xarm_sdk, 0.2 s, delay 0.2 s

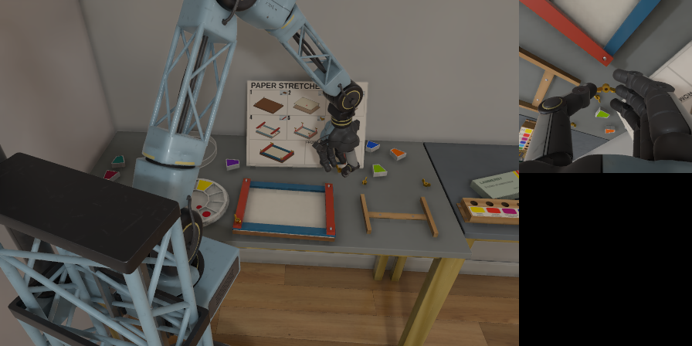R 660 -235 107, 15 -6 -99, 59 81 4, 32, tips 0 -27 176, 30 21 177, 0 28 179, -30 21 177. Base. Camera -348 -398 864, 72 31 -62, 40 -92 0
arm.set_servo_cartesian([659.9, -234.9, 107.0, 177.5, 9.1, 143.6])
arm.set_gripper_position(177)
arm.move_thumb(0.0, -27.2, 176.0)
arm.move_index(30.3, 20.7, 177.3)
arm.move_middle(0.0, 27.8, 179.2)
arm.move_ring(-30.3, 20.8, 177.2)
base.move(0.0, 0.0, 0.0)

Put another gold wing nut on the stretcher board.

arm.set_servo_cartesian([646.1, -217.4, 78.2, 179.8, 0.2, 154.6])
arm.set_gripper_position(93)
arm.move_thumb(0.0, -21.1, 174.6)
arm.move_index(30.3, 20.1, 177.3)
arm.move_middle(0.0, 18.8, 176.5)
arm.move_ring(-30.3, 20.2, 177.2)
base.move(0.1, 0.0, 0.0)
